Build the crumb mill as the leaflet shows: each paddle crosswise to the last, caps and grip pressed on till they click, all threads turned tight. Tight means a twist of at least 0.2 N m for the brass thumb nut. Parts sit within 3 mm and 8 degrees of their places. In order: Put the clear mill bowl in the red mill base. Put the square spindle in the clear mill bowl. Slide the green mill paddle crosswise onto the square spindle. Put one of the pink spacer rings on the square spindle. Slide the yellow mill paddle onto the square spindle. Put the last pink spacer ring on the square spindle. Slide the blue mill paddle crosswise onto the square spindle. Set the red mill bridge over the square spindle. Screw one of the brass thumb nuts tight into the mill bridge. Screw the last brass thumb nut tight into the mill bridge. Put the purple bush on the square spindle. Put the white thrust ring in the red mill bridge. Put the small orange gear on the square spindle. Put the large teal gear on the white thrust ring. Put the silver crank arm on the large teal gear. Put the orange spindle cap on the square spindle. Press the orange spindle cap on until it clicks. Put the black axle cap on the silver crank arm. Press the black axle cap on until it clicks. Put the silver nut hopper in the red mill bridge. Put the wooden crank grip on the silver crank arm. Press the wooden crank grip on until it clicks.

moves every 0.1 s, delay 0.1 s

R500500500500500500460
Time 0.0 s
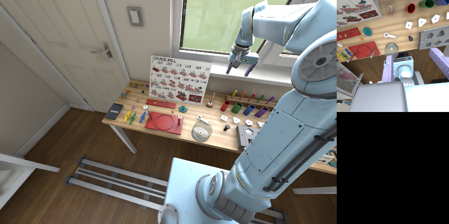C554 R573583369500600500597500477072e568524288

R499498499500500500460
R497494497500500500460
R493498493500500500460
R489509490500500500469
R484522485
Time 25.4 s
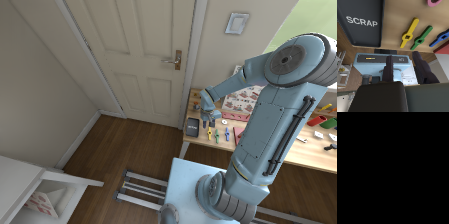C554 R560651329509592462597500524039e574536307

R531514491494496498500
R519514495
R508514498499499499500
R503509500
hold
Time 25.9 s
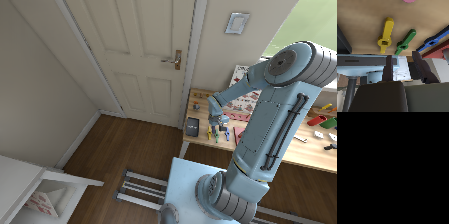C554 R570658326512589457596500528039e578540312

R500500500500500500500
hold
hold
R503504496
R507509493
R507513492
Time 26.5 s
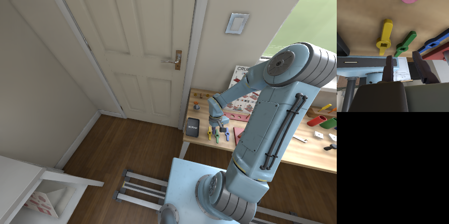C554 R571660324512589456596500527039e579541313

R505514495
R504512497e507509508
R503509499
R502505500
hold
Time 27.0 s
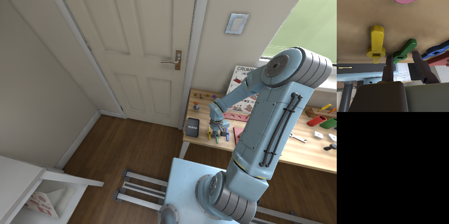C554 R573666323512589456596500527039e582545316

hold
R500500501500500500461
hold
hold
hold
hold
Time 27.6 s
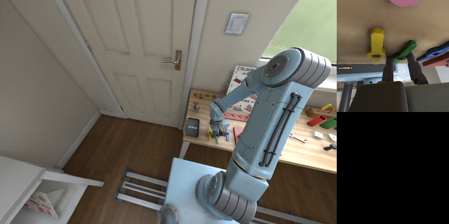C554 R573666323512589456596500527027e582545316

hold
R500496499
R500487499
R502480500500502500500
R505477500500504500500
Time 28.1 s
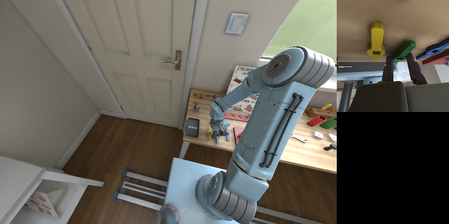C554 R574661323512589456596500526027e581541312

R512474499500508500500
R520467497499514500500
R528461497499519500500
R534457497500523500500
R539458496500526500500
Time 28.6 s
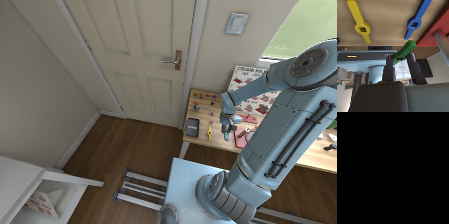C554 R584644322502589455600500503027e583531295

R540466497500527501500
R540475498500528501500
R538484497500528500500
R538489498500529500500
R540492498500529500500e522507492
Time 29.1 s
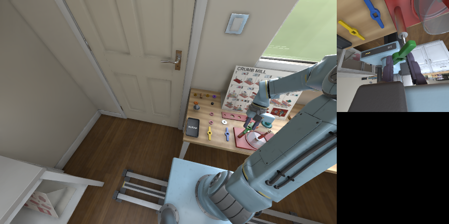C554 R605630321478589460588500453027e590530286

R541494498500528500500
R541495498500528500500
R540495499500528500500
R539494499500527500500
R534496499500524500500
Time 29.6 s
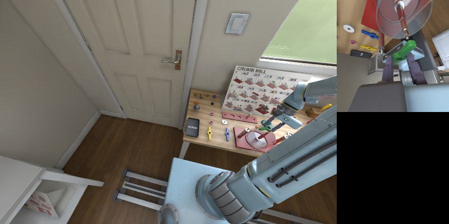C554 R627626320461589477551500414027e601534283

R527499499500519500500
R518503499500513500500
R510508500
R504509500
R501505500500500500500
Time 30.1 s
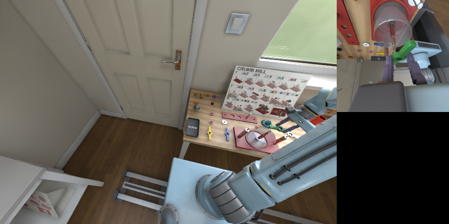C554 R638628320456589487528500404027e607538283

R500501500
hold
hold
hold
R491500501500501500500
R483500502
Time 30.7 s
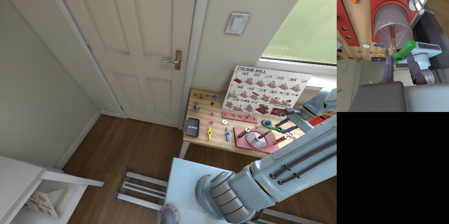C554 R638628320456589487528500404027e606537283

R483501502500501499500
R489504502
R494507501500501500500
R498510500
R500514500
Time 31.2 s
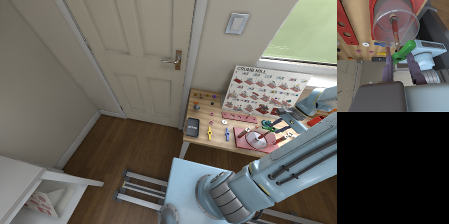C554 R631631321457589488526500403027e604536284

R500517500
R500521500
R500524500
R500525500
R500524500
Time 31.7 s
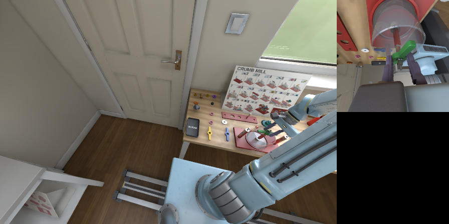C554 R631642321456589488526500403027e609541287

R500524500
R500524500
R500521500e511511503
R500517500
R500509500
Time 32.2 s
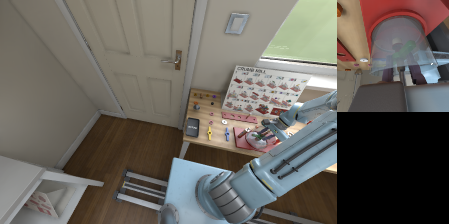C554 R631654321456589488526500403027e614547290

hold
R500500500
hold
R500500500500500500510
hold
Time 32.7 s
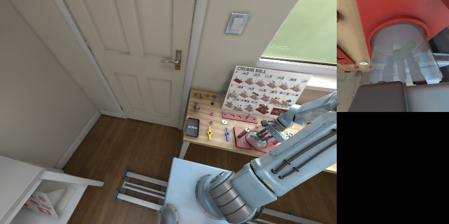C554 R631655321457589488526500403029e614547290

hold
hold
R500499500
R500495501
R499488502
R499476502
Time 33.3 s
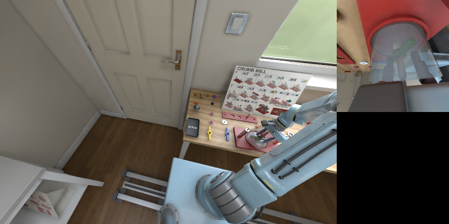C554 R631654321456589488526500403037e613546290

R500465501
R500459500
R499457500
R499461499
R499469500
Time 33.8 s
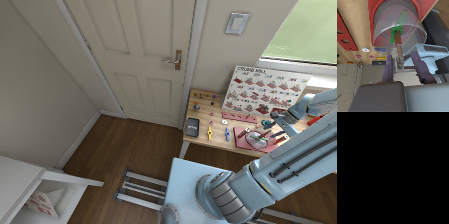C554 R631634321457589488526500403037e604536284

R495480503500499501500
R488490508500497501500
R477497514500496500500
R467502520500495500500
R457505526500494500500
